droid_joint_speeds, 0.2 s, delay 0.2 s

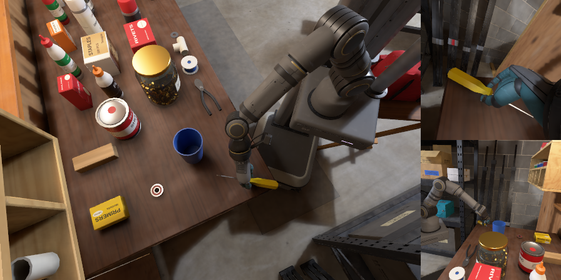R joints 59 29 19 102 43 48 -74, 456 -188 20, -5 33 -94, 99 16 0, 9, tips 13 25 104, 13 57 105, 5 37 59. Torso joints 503. Camera 620 -237 743, -32 -16 -93, -36 93 -4

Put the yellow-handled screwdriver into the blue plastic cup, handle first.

[-0.07, -0.42, 0.02, 0.22, -0.06, -0.15, 0.08, 1.00, 0.000, 0.000, 0.000, 0.000, 0.000, 0.000, 0.000, 0.000, 0.000, 0.000]
